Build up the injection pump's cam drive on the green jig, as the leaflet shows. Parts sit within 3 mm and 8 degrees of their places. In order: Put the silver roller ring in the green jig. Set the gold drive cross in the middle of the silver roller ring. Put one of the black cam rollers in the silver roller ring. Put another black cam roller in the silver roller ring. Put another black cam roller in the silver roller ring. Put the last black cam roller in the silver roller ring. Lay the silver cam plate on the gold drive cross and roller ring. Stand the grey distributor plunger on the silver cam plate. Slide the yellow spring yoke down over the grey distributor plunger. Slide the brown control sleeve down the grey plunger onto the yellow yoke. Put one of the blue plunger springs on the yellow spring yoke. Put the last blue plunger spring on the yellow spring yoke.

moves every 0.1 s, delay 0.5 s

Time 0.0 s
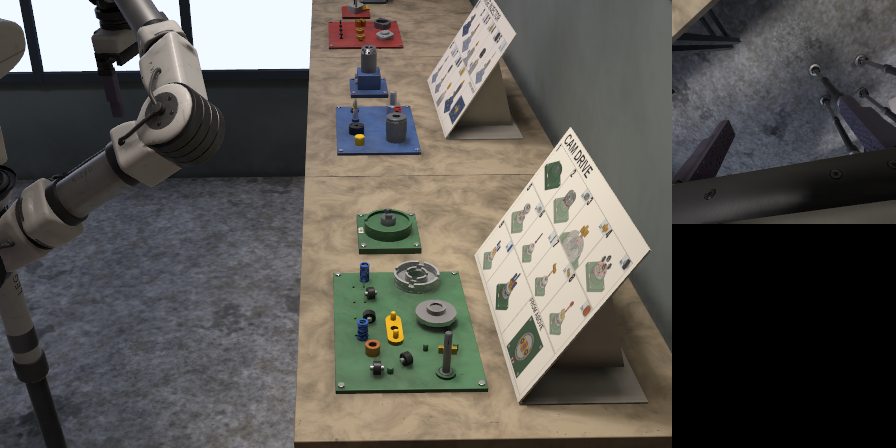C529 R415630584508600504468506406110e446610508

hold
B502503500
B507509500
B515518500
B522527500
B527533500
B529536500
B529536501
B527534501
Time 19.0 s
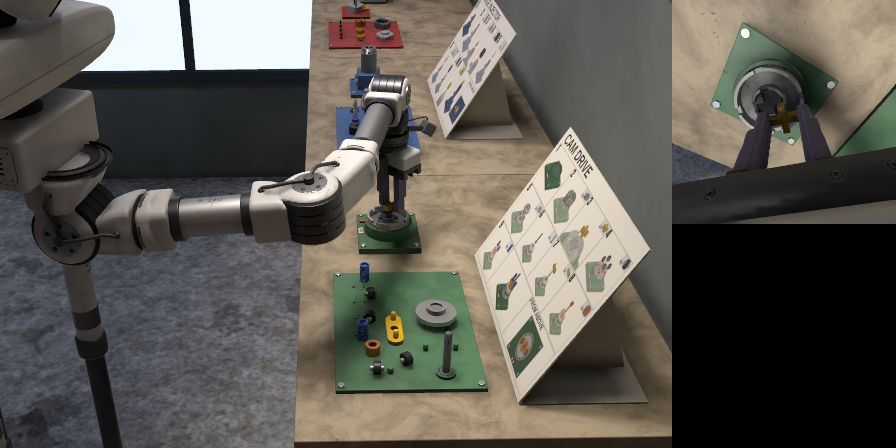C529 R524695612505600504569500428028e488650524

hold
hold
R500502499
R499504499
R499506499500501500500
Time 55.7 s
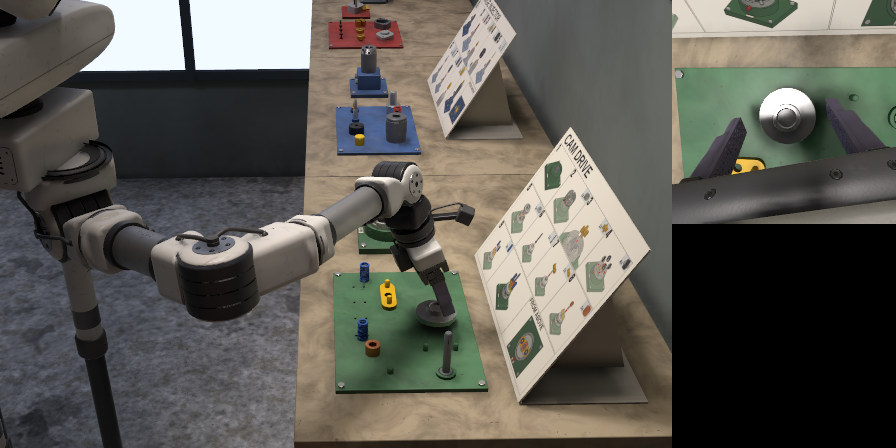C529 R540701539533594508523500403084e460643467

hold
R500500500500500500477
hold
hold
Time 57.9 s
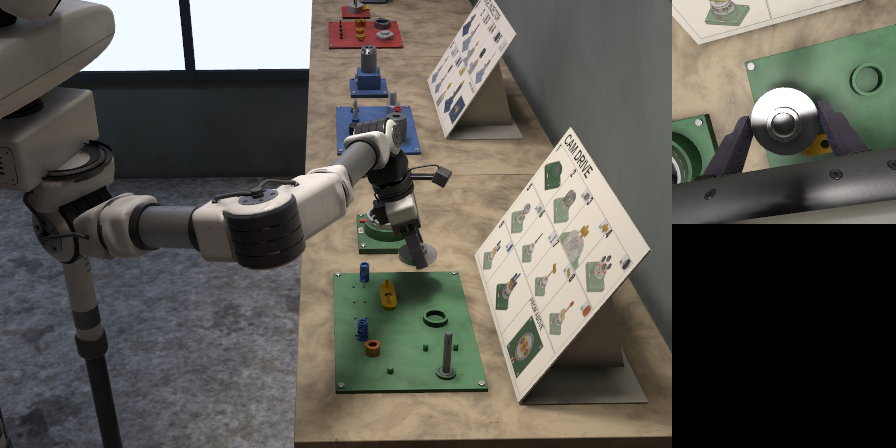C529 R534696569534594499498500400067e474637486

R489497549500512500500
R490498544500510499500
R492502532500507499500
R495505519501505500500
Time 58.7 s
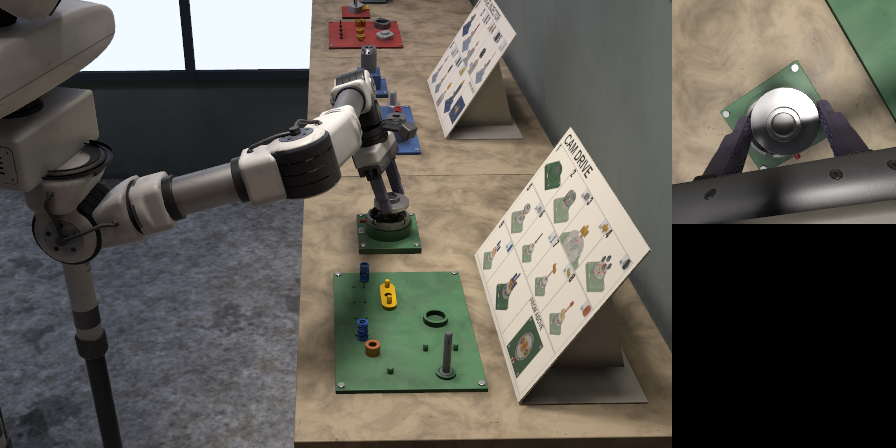C529 R525693611532594487464500407067e485633528

hold
R500500500
R500502500
R500505500
R500506500
R500506500
R500505500
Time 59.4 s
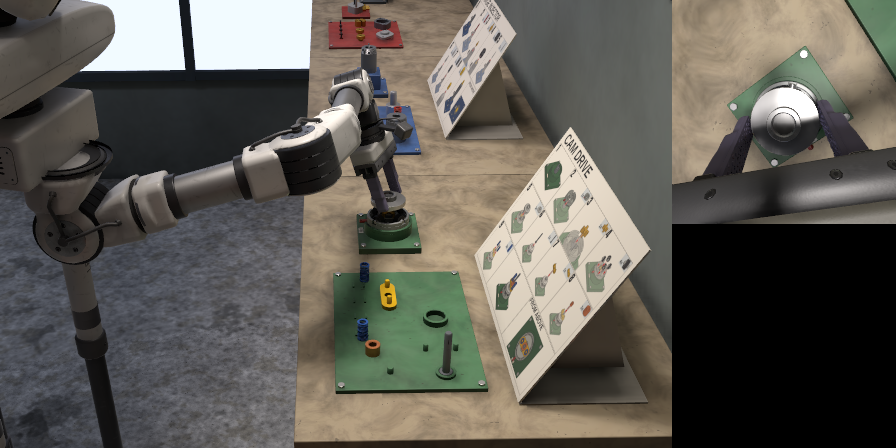C529 R524695614531594487461500408067e486634533

hold
R500500500
hold
hold
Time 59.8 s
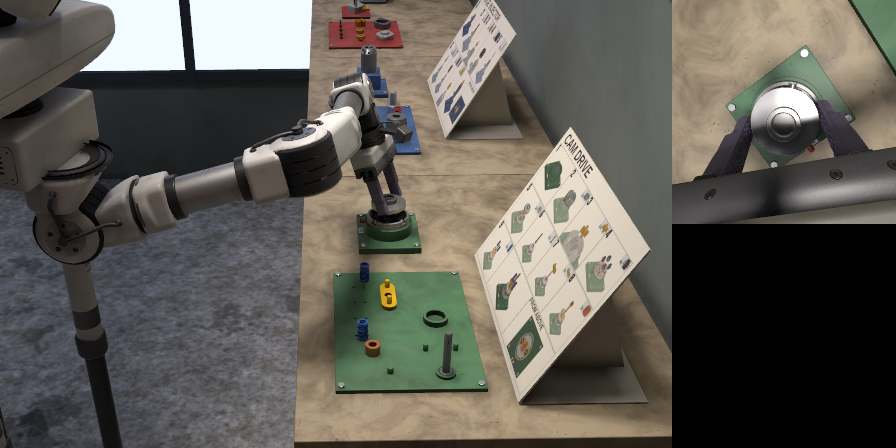C529 R525697614531594487461500408067e486635534

R500500500
R500501500499500500510
R500501500499500500509
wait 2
R500498500
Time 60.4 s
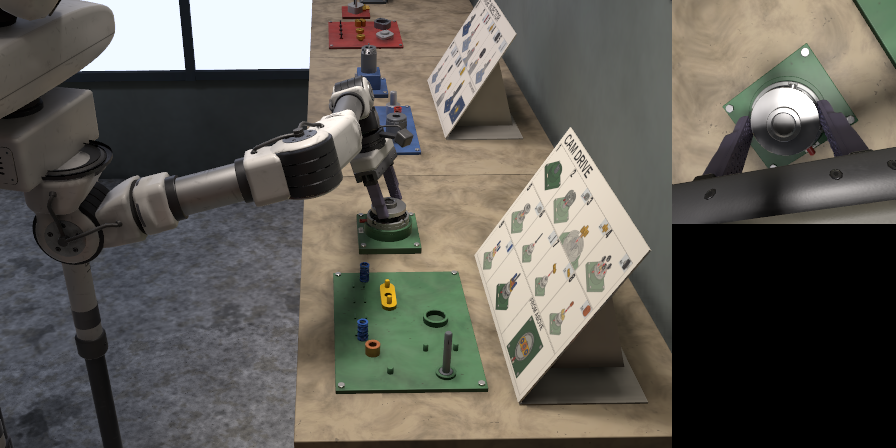C529 R525698614531594487461500408067e486636534

R500488500
R500477497500499500497
R502475485500498500500
R504481471500496500495e497492469
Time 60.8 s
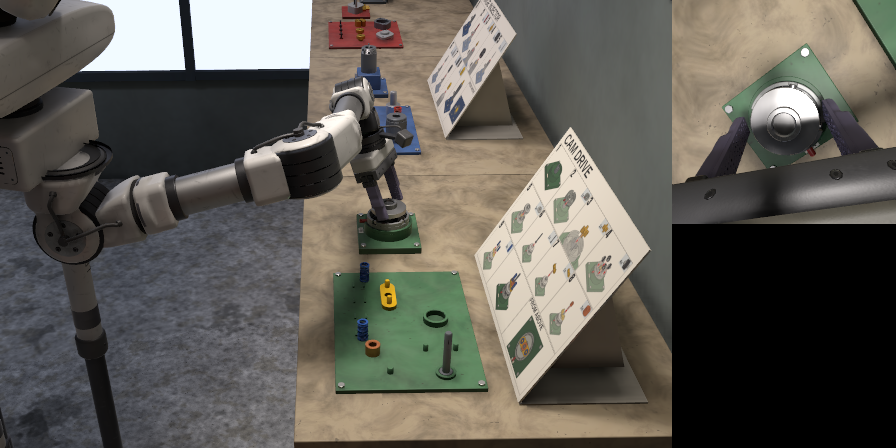C529 R525699614531594486461500408077e486636534

R506490458500494500500
R507496451500493500495
R508499448500493500500
R508500448500492500496
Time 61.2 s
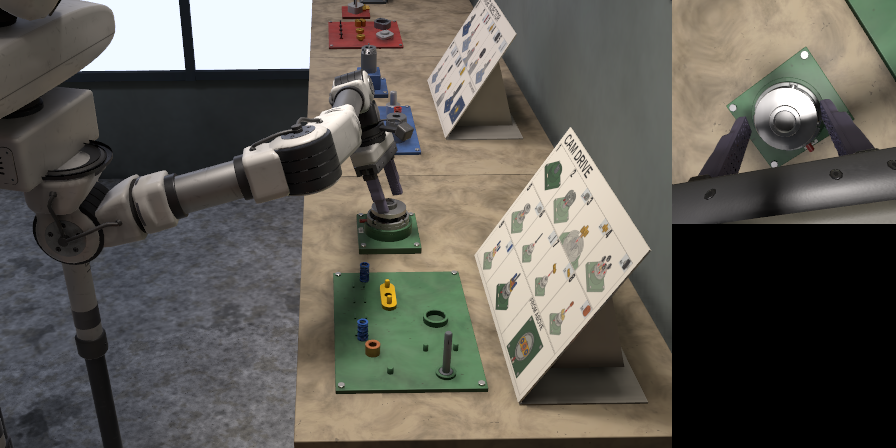C529 R525694614531594487462500408073e485634534

R508500448500492500500
R508500448500493500495
R508500448500493500500
R507500448500493500496
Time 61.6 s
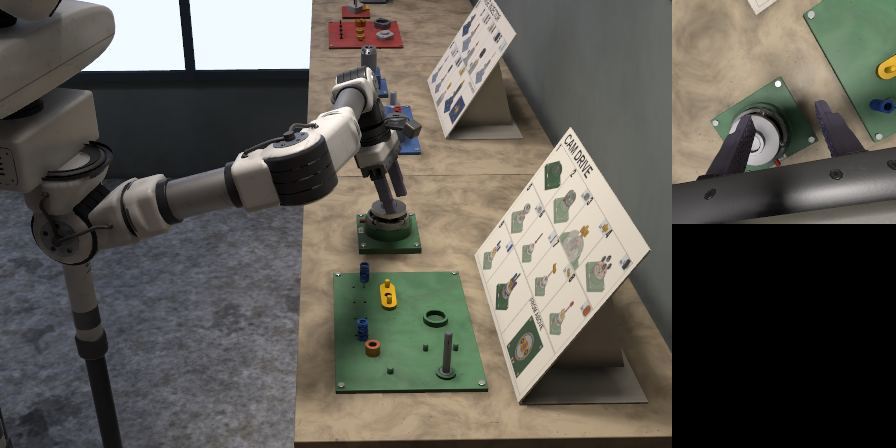C529 R527688598533594489469500405063e483631517

R507500448500493500500
R508500448500492500495
R508500448500492500500
R508500448500493500495
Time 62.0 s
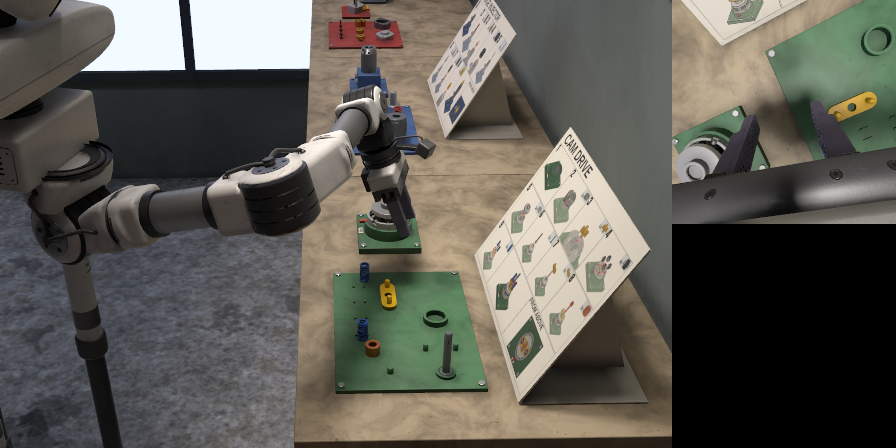C529 R530688576534594493480500402054e477631495

R508500448500493500500
R508500448500493500496
R507500448499493500500
R507500448499493500496
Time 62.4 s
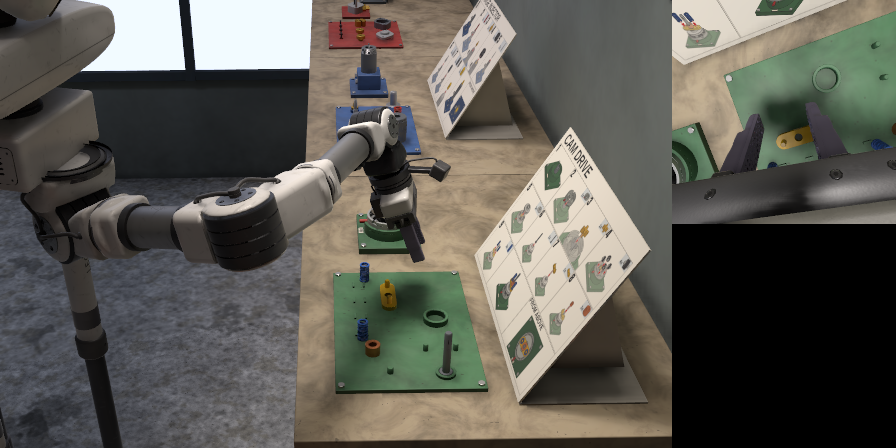C529 R533688553534594497491500400045e467633477

R508500451500493500500
R507500455500493500500
R505500465500495500500
R503500477500497500500
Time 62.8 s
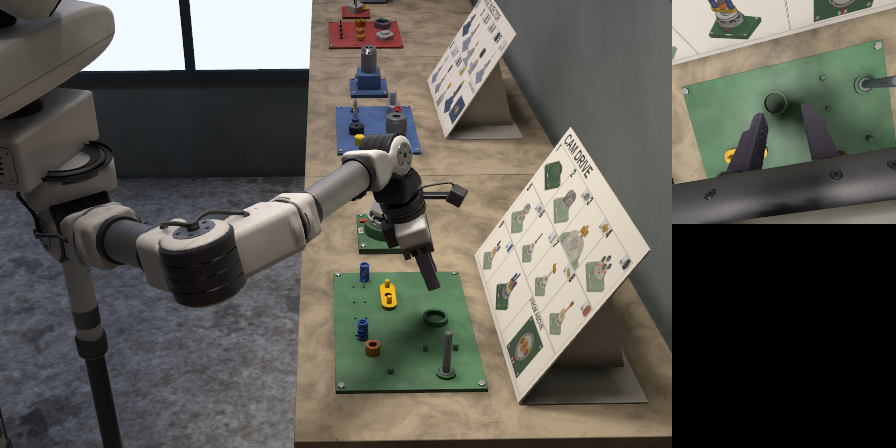C529 R536688531535594501502500400036e455637464

R502500489
R501500496500500500497
hold
hold
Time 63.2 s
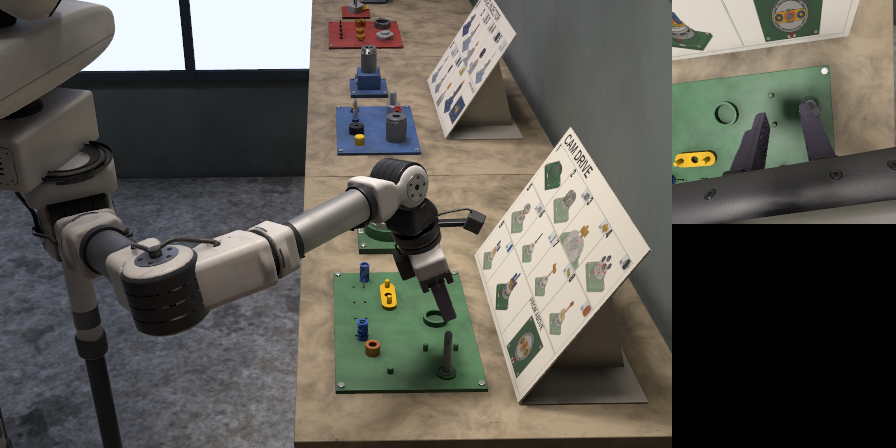C529 R539688510534594504512500401032e445641456

hold
hold
hold
R499507501
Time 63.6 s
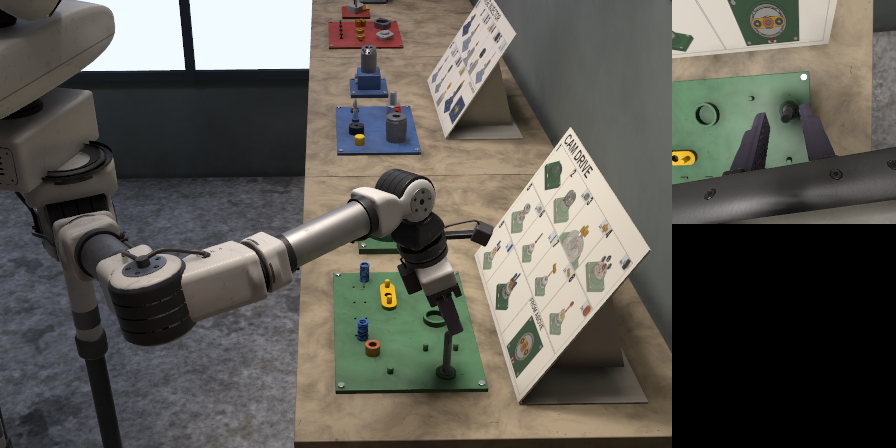C529 R540688504534594505515500401032e443642454

R499514501
R499518500e499513497
R500518500
R500517500
R500514500
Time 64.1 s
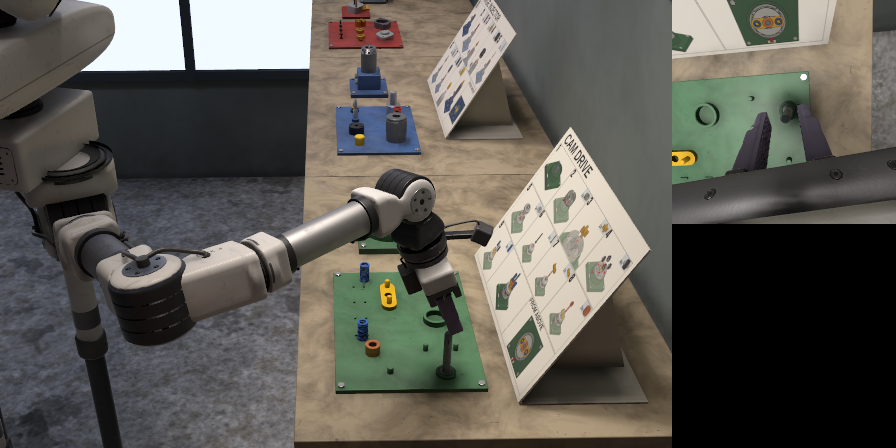C529 R540689504534594505515500401029e443642454

R500508500
R500502500
hold
R500500500500499500478
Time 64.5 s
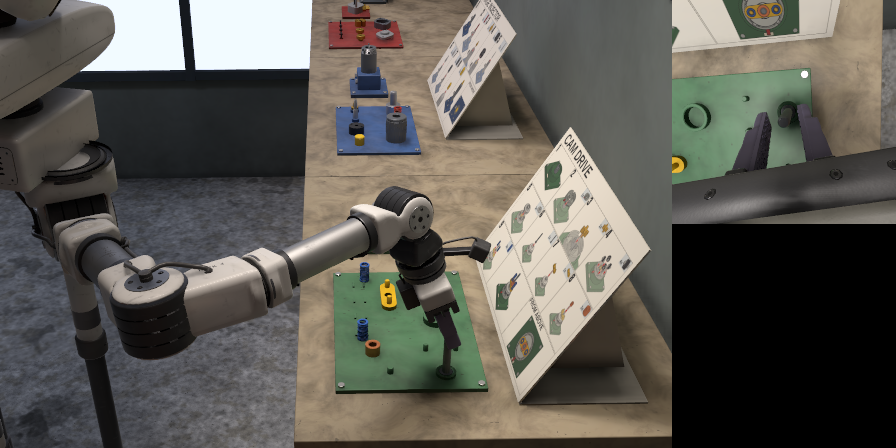C529 R539696504534594505515500401029e443646453

R500500500
hold
hold
hold
hold
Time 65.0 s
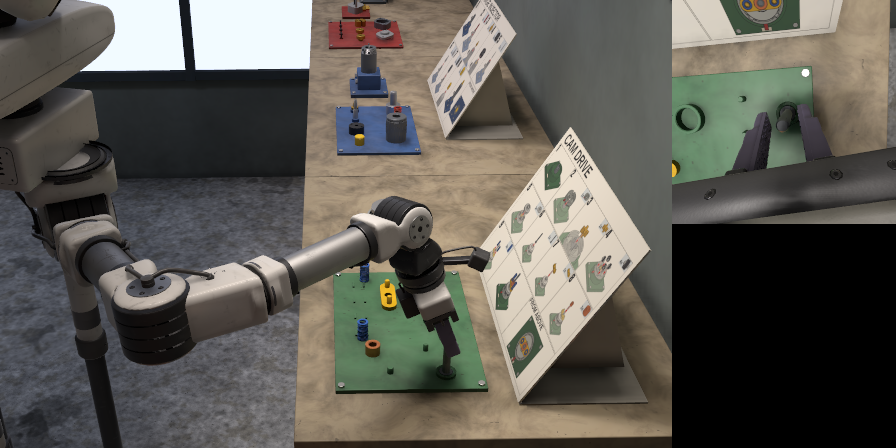C529 R539699504534594505515500401029e443648453

hold
hold
R500498500500500500496
R500489500500500500504
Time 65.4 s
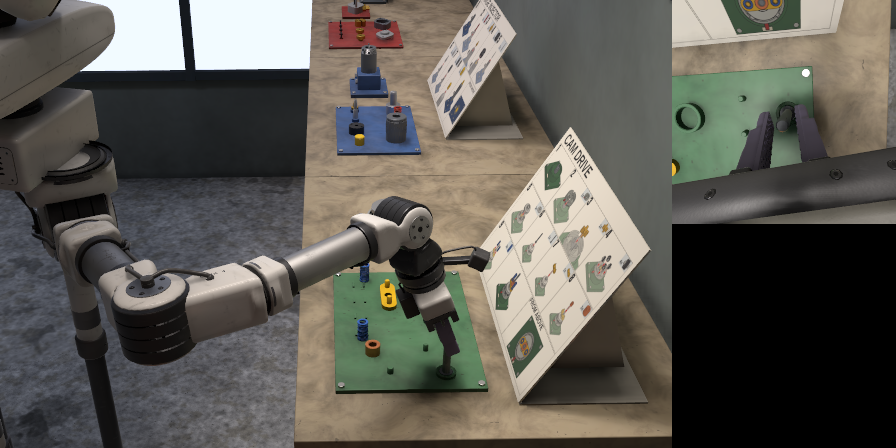C529 R539699504534594506516500401017e443648453

R500479502
R497475516
R495477532
R494483544
R493489550
R492492552
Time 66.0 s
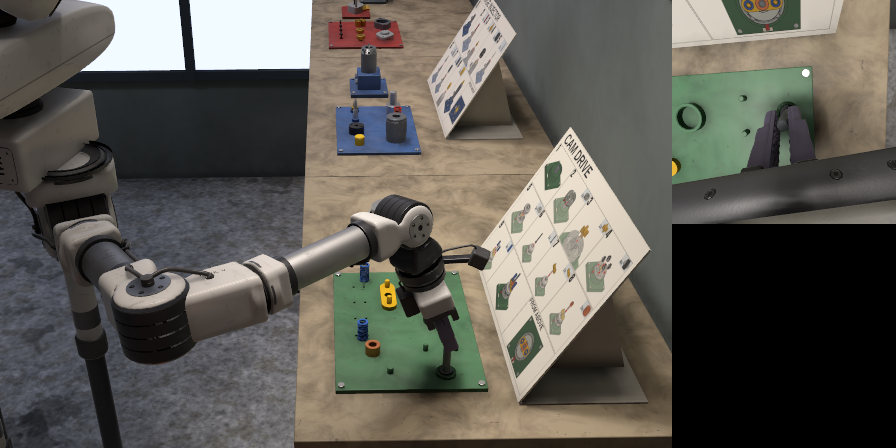C529 R539697504534594506516500401011e443647453

R492493553500500500500
R492493553
R492492553
R492492553
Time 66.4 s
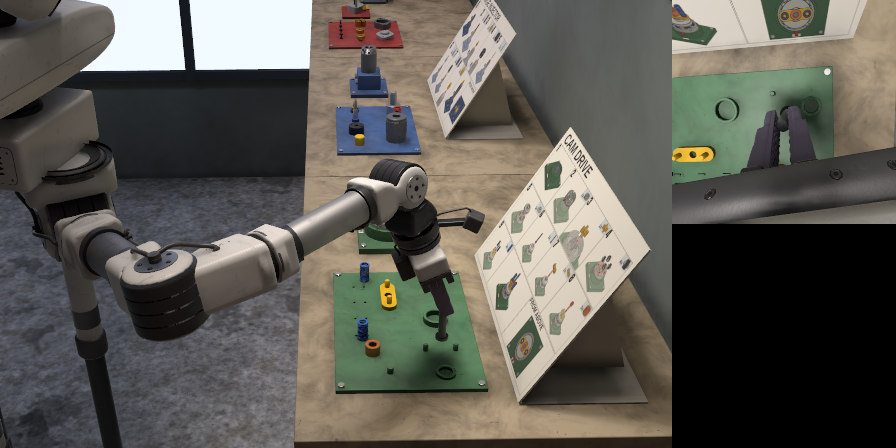C529 R538688515534594505516500401011e447641457

R492492553
R493493552
R493492552
R492492552
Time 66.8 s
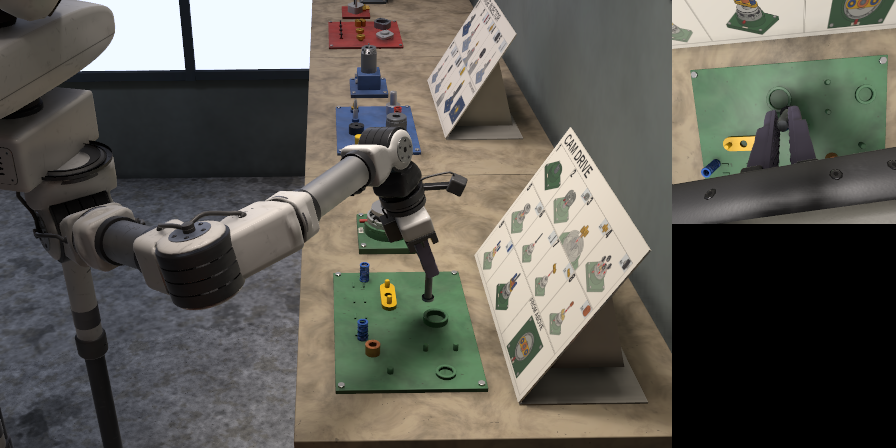C529 R535685538534594505516500401011e457636466

R492492553e521495539
R492493553
R493494553
R493495553
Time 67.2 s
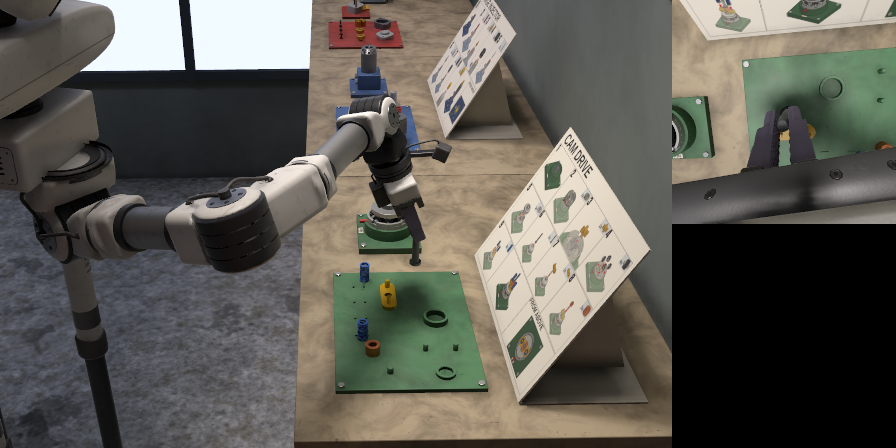C529 R532681560534594505516500401011e467631479

R492496553
R492498550
R493500545
R496505532
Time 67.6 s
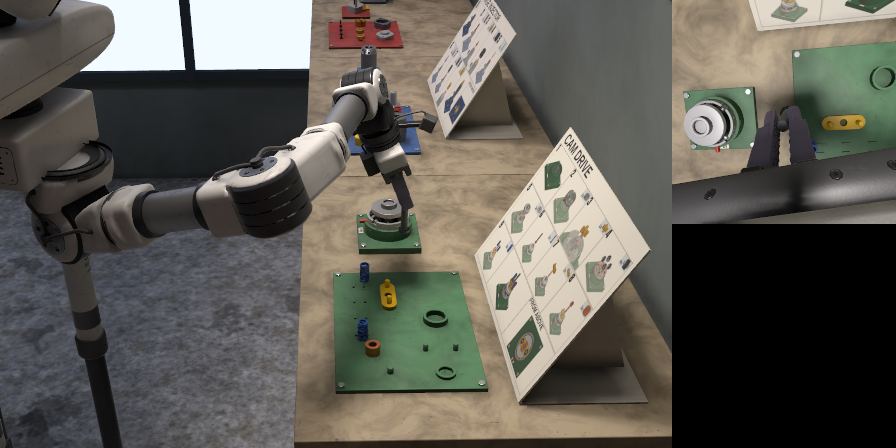C529 R529678583534594505516500401011e476629496

R498509518
R499507507
hold
R500500500
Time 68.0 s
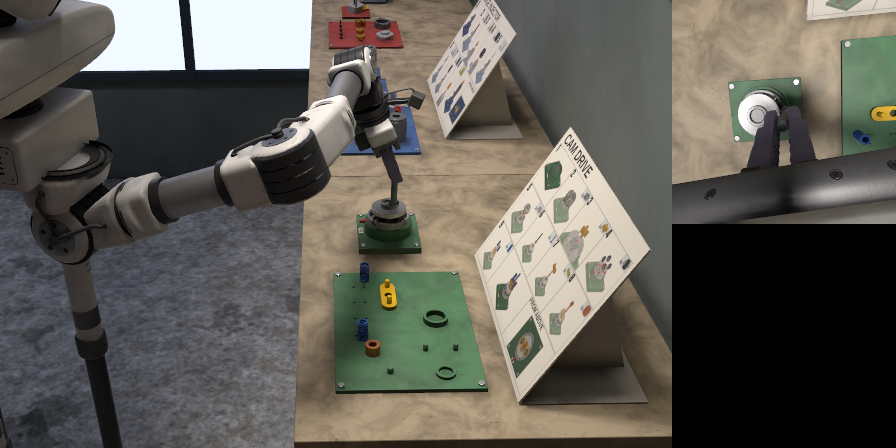C529 R526677605534594505516500401011e482627515

R500500500
hold
R500502500
R501504499
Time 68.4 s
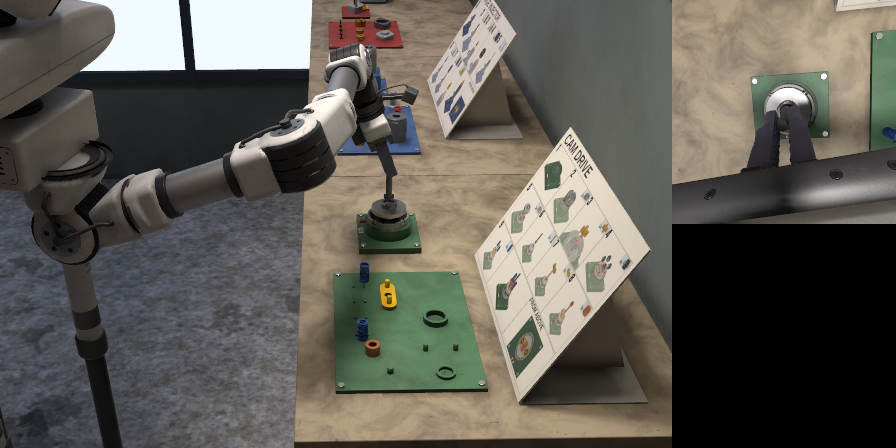C529 R524679615534594505516500401011e483628523

R501507499
R500507500
R499505500
hold
R500500500
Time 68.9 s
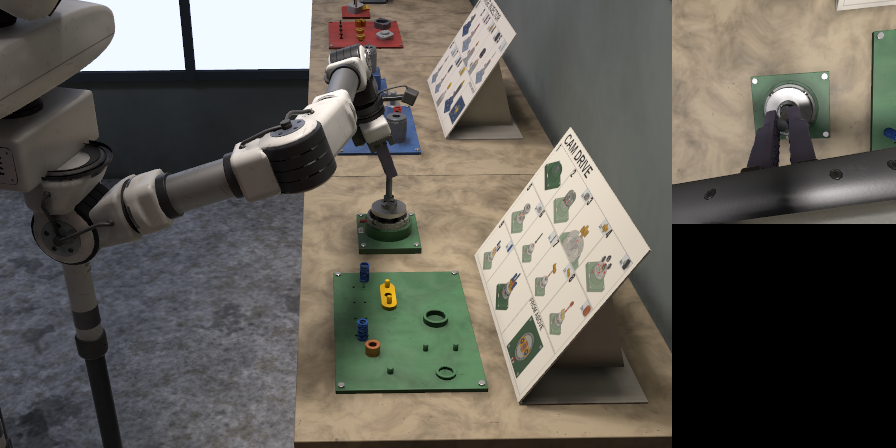C529 R524680615534594506516500401011e483628524

hold
R500500500500500500515
hold
hold
